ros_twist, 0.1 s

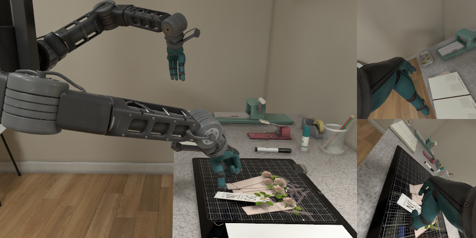R 700 -208 46, 27 -11 -96, 43 90 2, 29, tips 16 17 107, 16 77 108, 6 44 74, -10 40 66. L 576 299 260, 13 -10 -99, 12 -99 12, 96, tips 15 12 123, 21 -106 124, 4 -106 125, -13 -107 122. Camera 547 -973 458, 2 96 -28, 100 -1 2

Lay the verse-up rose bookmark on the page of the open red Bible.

right_twist: {linear: {x: 0.012, y: -0.003, z: -0.021}, angular: {x: 0.00, y: 0.00, z: 0.00}}
right_gripper: {position: 0.029}
right_thumb: {thumb_x: 0.000, thumb_y: 0.000, thumb_z: 0.000}
right_index: {index_x: 0.000, index_y: 0.000, index_z: 0.000}
right_middle: {middle_x: 0.000, middle_y: 0.000, middle_z: 0.000}
right_ring: {ring_x: 0.000, ring_y: 0.000, ring_z: 0.000}
left_twist: {linear: {x: 0.000, y: 0.000, z: 0.000}, angular: {x: 0.00, y: 0.00, z: 0.00}}
left_gripper: {position: 0.096}
left_thumb: {thumb_x: 0.000, thumb_y: 0.000, thumb_z: 0.000}
left_index: {index_x: 0.000, index_y: 0.000, index_z: 0.000}
left_middle: {middle_x: 0.000, middle_y: 0.000, middle_z: 0.000}
left_ring: {ring_x: 0.000, ring_y: 0.000, ring_z: 0.000}
